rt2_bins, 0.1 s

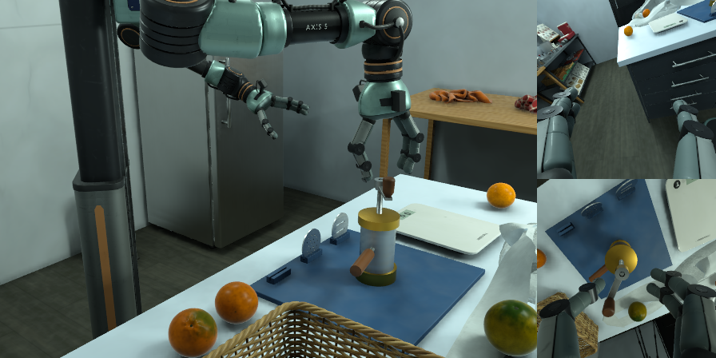R 415 -472 215, 8 -2 -100, 95 31 7, 60, tips 0 -39 145, 12 41 146, -12 36 147. L 393 300 114, 68 -58 -44, -73 -58 -36, 126, tips 0 75 145, 12 -74 147, -12 -74 147. Base. Camera 91 -1343 510, 14 94 -33, 99 -15 -1

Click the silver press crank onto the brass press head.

0 132 139 133 123 120 137 72 128 128 128 128 127 128 128 128 128 128 128 128 128 128 128 0 128 128 128 128 128 128 128 128 128 128 128 128
